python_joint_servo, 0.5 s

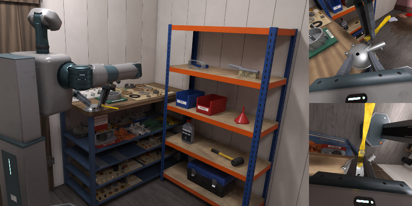R joints 89 5 -99 72 -68 82 -16, 575 81 917, -33 13 -93, -92 16 35, 21. L joints 88 65 -115 127 -136 23 36, 558 188 906, 47 -60 -65, -78 -62 1, 58. Torso joints 711. Base. Camera -823 -1151 1470, 84 47 -28, 50 -86 4
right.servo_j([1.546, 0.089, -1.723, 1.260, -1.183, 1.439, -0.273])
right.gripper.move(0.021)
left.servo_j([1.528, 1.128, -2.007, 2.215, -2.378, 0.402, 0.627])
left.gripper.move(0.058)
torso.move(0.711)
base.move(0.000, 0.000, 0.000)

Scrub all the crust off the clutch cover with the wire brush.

right.servo_j([1.541, 0.033, -1.715, 1.183, -1.179, 1.462, -0.292])
right.gripper.move(0.000)
left.servo_j([1.514, 1.108, -2.011, 2.202, -2.385, 0.423, 0.637])
torso.move(0.710)
base.move(0.000, 0.000, -0.001)
